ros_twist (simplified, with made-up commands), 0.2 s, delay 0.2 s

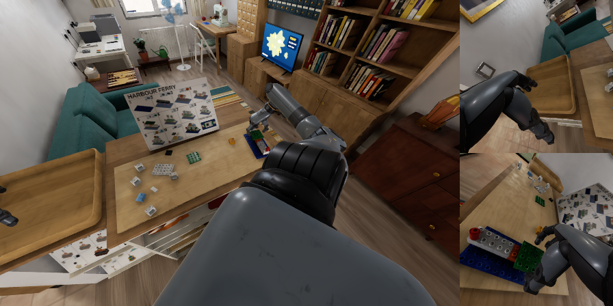R 300 -671 72, -3 -2 -100, 75 67 -4, 43, tips 17 6 117, 27 86 118, 6 44 69, -13 41 61. L 597 106 312, 0 0 -100, -100 0 0, 96, tips 17 13 122, 29 -106 123, 6 -107 125, -18 -107 121. Base. Head -58 51. Camera 91 -65 656, 34 -53 -78, -85 -53 0

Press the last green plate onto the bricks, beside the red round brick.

right_twist: {linear: {x: 0.000, y: 0.000, z: 0.000}, angular: {x: 0.00, y: 0.00, z: 0.00}}
right_gripper: {position: 0.041}
right_thumb: {thumb_x: 0.000, thumb_y: 0.000, thumb_z: 0.000}
right_index: {index_x: 0.000, index_y: 0.000, index_z: 0.000}
right_middle: {middle_x: 0.000, middle_y: 0.001, middle_z: 0.006}
right_ring: {ring_x: 0.000, ring_y: 0.000, ring_z: 0.000}
left_twist: {linear: {x: 0.000, y: 0.000, z: 0.000}, angular: {x: 0.00, y: 0.00, z: 0.00}}
left_gripper: {position: 0.096}
left_thumb: {thumb_x: 0.000, thumb_y: 0.000, thumb_z: 0.000}
left_index: {index_x: 0.000, index_y: 0.000, index_z: 0.000}
left_middle: {middle_x: 0.000, middle_y: 0.000, middle_z: 0.000}
left_ring: {ring_x: 0.000, ring_y: 0.000, ring_z: 0.000}
cmd_vel: {linear: {x: 0.000, y: 0.000}, angular: {z: 0.00}}
head: {pan: 0.00, tilt: 0.00}
